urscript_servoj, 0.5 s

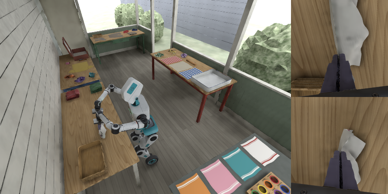R joints 114 35 -110 90 -79 72 -42, 561 -170 133, 24 7 -97, -97 -6 -24, 2. L joints 103 9 -94 76 90 -83 -20, 552 -5 134, 25 -4 -97, -97 -6 -24, 3. Torso joints 284. Base. Camera 295 1222 1506, -21 -74 -64, -95 32 -5
servoj([1.9857, 0.6173, -1.9275, 1.5763, -1.3853, 1.2638, -0.7288]) # right
rq_move(251) # right
servoj([1.7908, 0.1650, -1.6399, 1.3337, 1.5760, -1.4561, -0.3429]) # left
rq_move(250) # left
set_torso([0.284])
set_base([0.000, 0.000, 0.0000])

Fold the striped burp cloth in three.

servoj([1.9766, 0.6397, -1.9399, 1.6337, -1.4129, 1.2414, -0.6913]) # right
rq_move(255) # right
servoj([1.7729, 0.1790, -1.6507, 1.3909, 1.5551, -1.4403, -0.2980]) # left
rq_move(254) # left
